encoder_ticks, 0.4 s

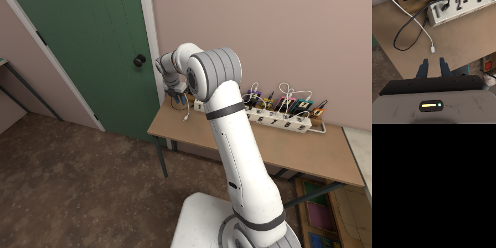R joints -42 44 76 -15 66 62, 560 377 138, 9 -24 -97, -24 -95 21, 29. Torso joints 480. Base. Camera -4 173 705, 59 18 -78, 30 -95 0
1572,2554,2914,1876,2797,2755,29,480,0,0,2048

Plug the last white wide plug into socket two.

1634,2602,2894,2039,2839,2616,29,480,0,0,2048
